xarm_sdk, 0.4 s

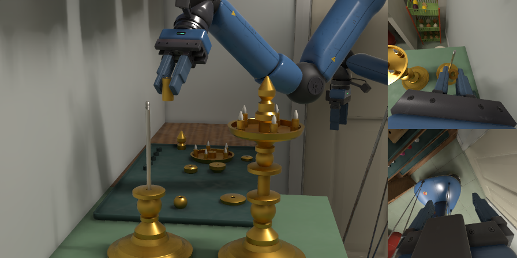R 272 -215 843, 0 0 -100, 0 -100 0, 94. L 354 744 1088, -6 70 -71, 100 8 0, 21. Base. Camera -180 1589 1230, 48 -85 -22, -87 -49 0
right.set_servo_cartesian([271.9, -215.0, 842.7, -180.0, 0.0, 0.0])
right.set_gripper_position(850)
left.set_servo_cartesian([354.1, 744.3, 1087.5, 180.0, -45.0, 94.5])
left.set_gripper_position(191)
base.move(0.0, 0.0, 0.0)

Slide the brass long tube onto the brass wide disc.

right.set_servo_cartesian([272.0, -215.3, 842.9, -180.0, 0.0, 0.0])
left.set_servo_cartesian([352.8, 780.3, 1110.5, 179.7, -45.2, 96.1])
left.set_gripper_position(91)
base.move(0.0, -0.1, 0.0)
